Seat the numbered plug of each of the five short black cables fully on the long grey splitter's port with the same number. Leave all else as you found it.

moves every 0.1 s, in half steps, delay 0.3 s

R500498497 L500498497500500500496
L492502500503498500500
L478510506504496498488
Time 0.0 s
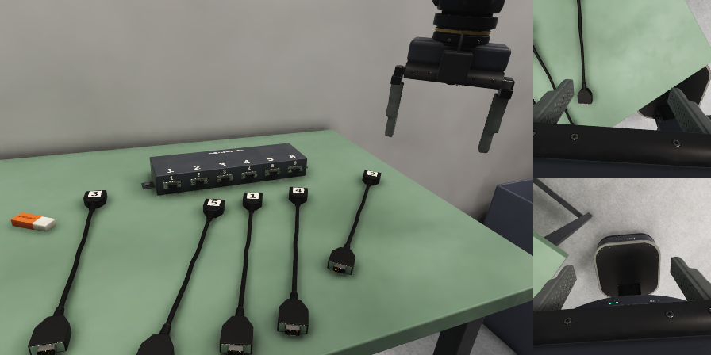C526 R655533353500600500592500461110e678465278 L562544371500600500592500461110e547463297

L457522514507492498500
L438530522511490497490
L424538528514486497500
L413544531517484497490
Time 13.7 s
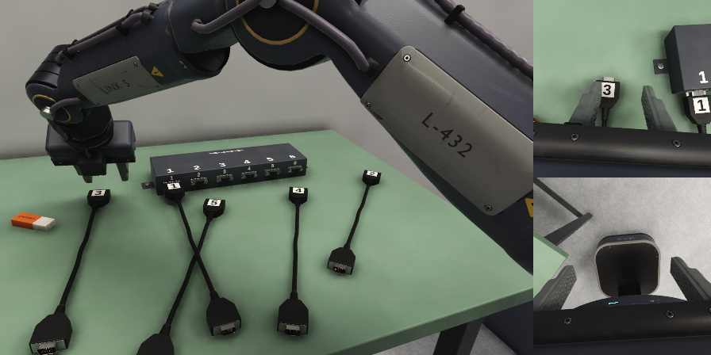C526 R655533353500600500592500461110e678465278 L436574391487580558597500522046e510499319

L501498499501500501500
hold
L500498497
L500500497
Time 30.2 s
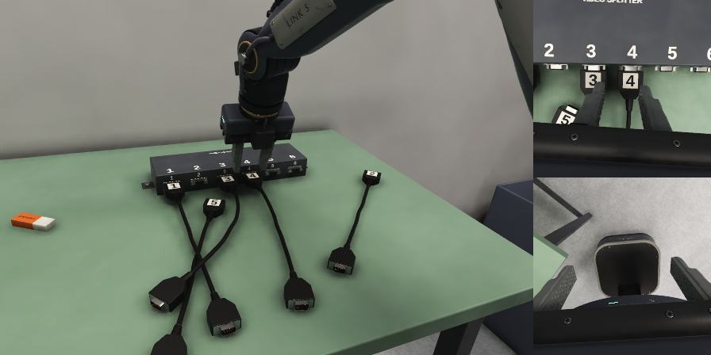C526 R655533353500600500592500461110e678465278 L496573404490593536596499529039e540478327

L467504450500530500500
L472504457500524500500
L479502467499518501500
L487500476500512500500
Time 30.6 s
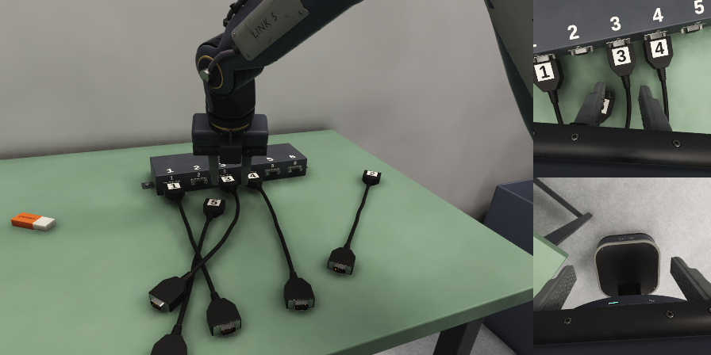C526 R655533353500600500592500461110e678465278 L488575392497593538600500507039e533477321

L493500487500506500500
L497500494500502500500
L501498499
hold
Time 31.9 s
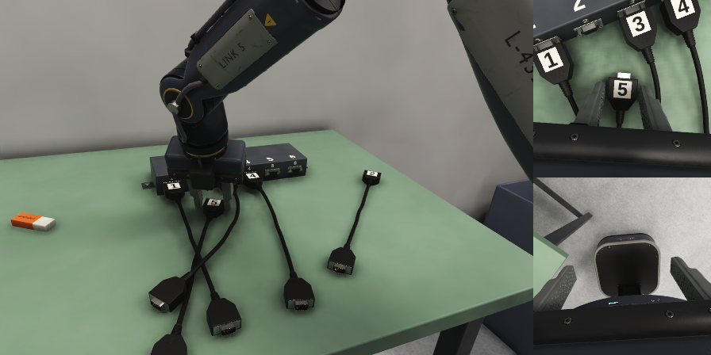C526 R655533353500600500592500461110e678465278 L483583387503593537600500492039e527482321

hold
L500498497
hold
hold
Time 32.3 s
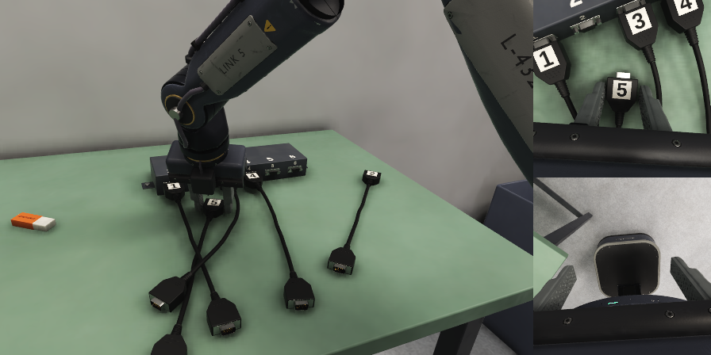C526 R655533353500600500592500461110e678465278 L483584387503593537600500492039e527482321

hold
L501482499
L501464499
L501444499
L509432503500498500500
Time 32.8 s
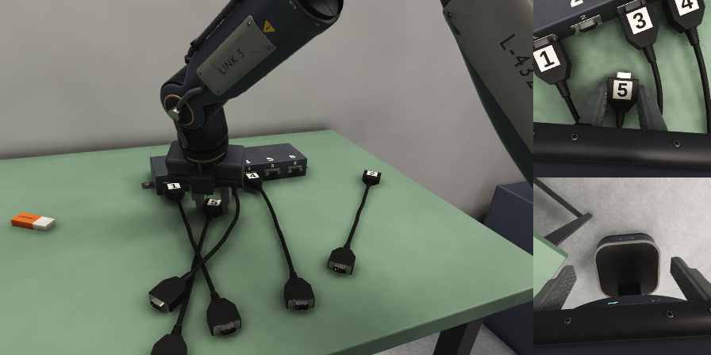C526 R655533353500600500592500461110e678465278 L483584387503593537600500492033e527482321

L532446522500486500500
L556470539500474500500
L574488550500468500500
L574494550500468500500
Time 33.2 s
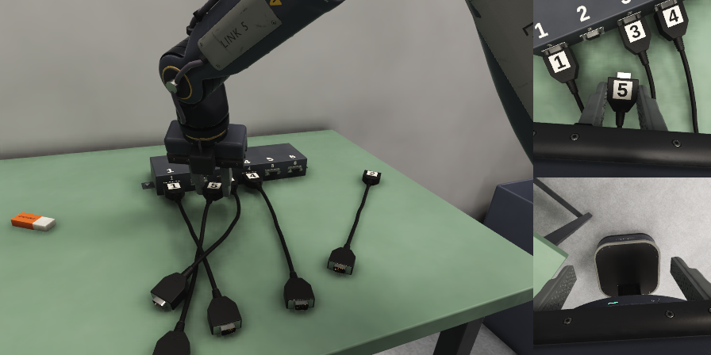C526 R655533353500600500592500461110e678465278 L484574387503593537600500493033e530478318

L577496553500466500500e549492530
L577498553500466500500
L571506547500470500500
L556514539500474500500
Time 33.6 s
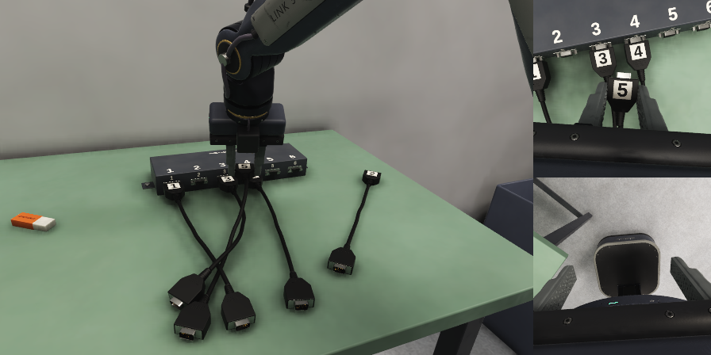C526 R655533353500600500592500461110e678465278 L497570397495593537599500513033e538474320

L529528525500484500500
L509540511
L497542503503498500500
L499532501
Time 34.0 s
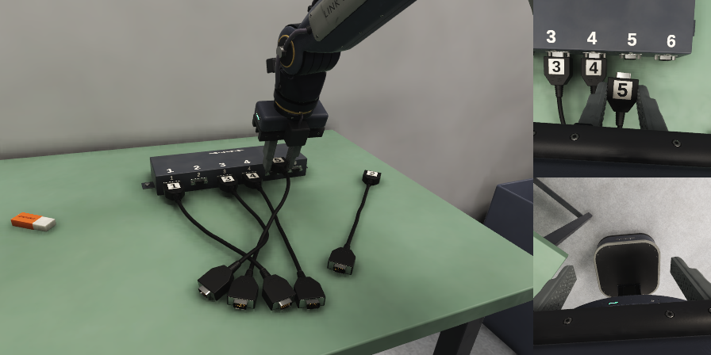C526 R655533353500600500592500461110e678465278 L511572407487593535594500534033e548474328

L501516501
L501504499
hold
hold
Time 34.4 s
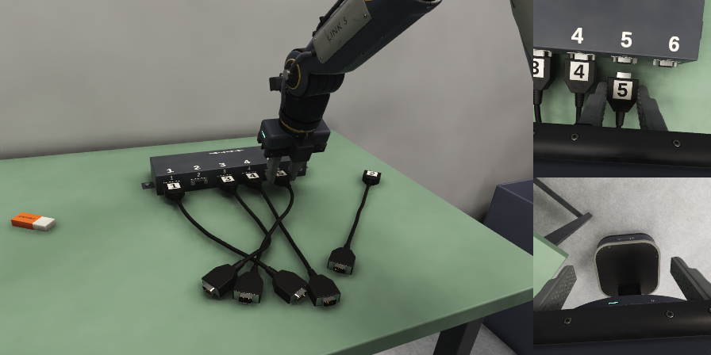C526 R655533353500600500592500461110e678465278 L512580409486592535593500537033e548478333

hold
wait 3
L496496502
L495496506499498499500
L495498509
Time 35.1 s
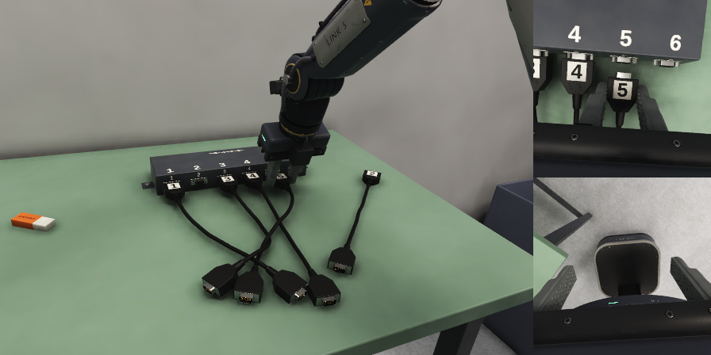C526 R655533353500600500592500461110e678465278 L512581409486592535593500537033e548478333

L497498509
L496498510
L496498510
L493498513
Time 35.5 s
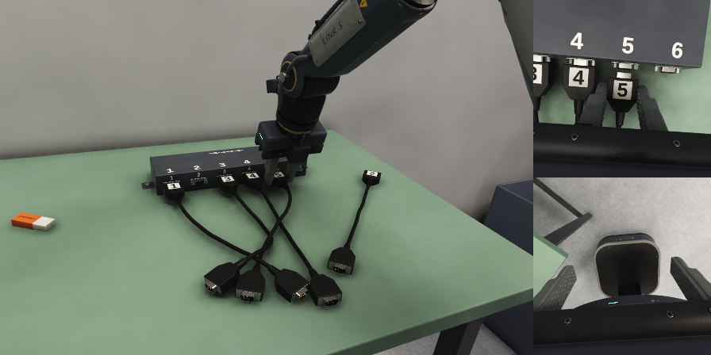C526 R655533353500600500592500461110e678465278 L511581411486593534593500538033e547479334

L492498517
L491498519
L491498519
L493498513
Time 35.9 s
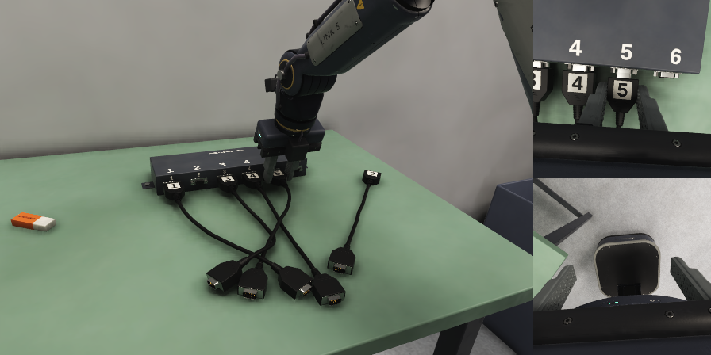C526 R655533352500600500592500461110e678465278 L510581412487593533593500537033e547481336

L496498504
L499498499
L501498496
L500498494
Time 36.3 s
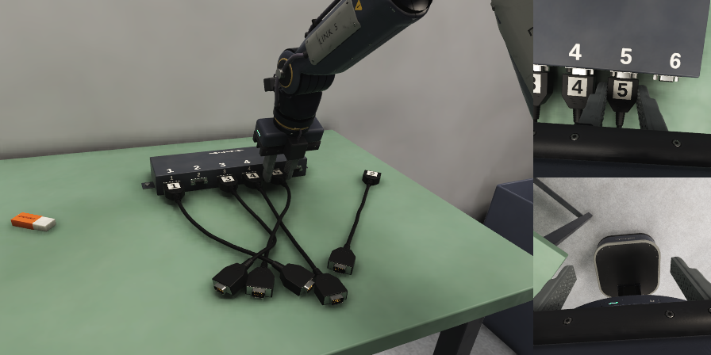C526 R656533352500600500592500461110e678465278 L510581413487594533593500538033e547482336

hold
hold
L501498496500500500510
L501498496500500500506
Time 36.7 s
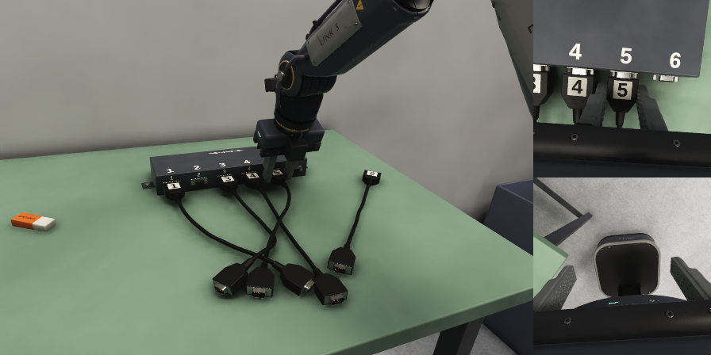C526 R655533353500600500592500461110e678465278 L510581413486593535593500537033e547481336

hold
hold
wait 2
L501488496
L501470496
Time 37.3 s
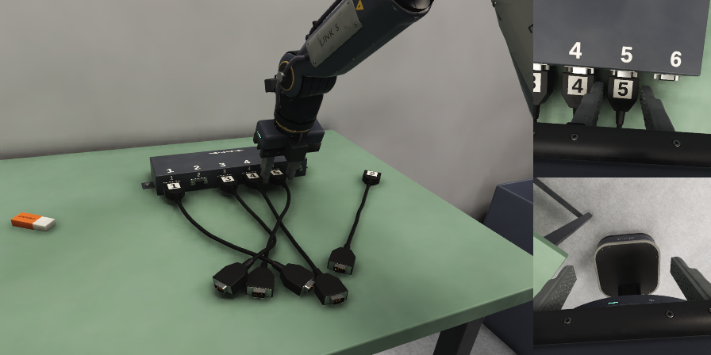C526 R655533352500600500592500461110e678465278 L510581413486593535593500537043e547481335

L505460494
L508460494500502500500
L523474497500510500500
L541488506500518500500
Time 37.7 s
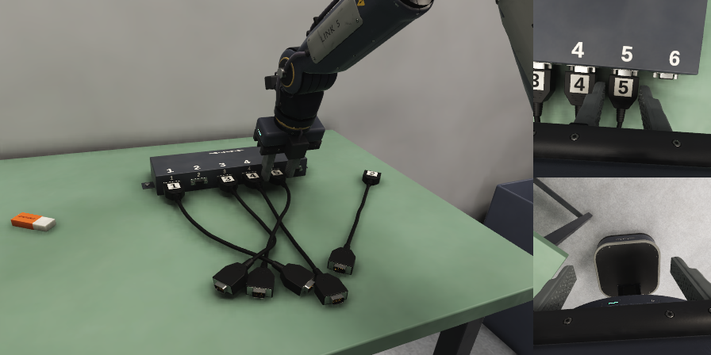C526 R655533353500600500592500461110e678465278 L510579412486593535593500537039e547479334

L560498512500526500503
L571500515500532500500
L578502516500534500504
L578502516500534500500
